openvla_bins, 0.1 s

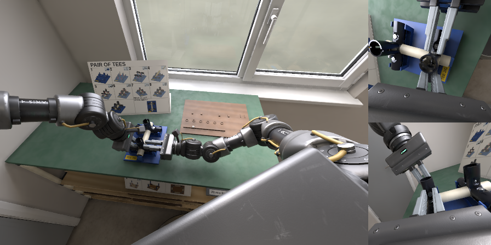R -167 100 658, -99 -9 7, 12 -72 68, 15. L -225 96 660, 12 42 90, -12 91 -41, 8. Base. Camera 655, 0 -63 -77

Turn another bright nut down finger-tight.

127 129 128 164 132 125 22 128 128 128 128 128 128 1 128 128 128
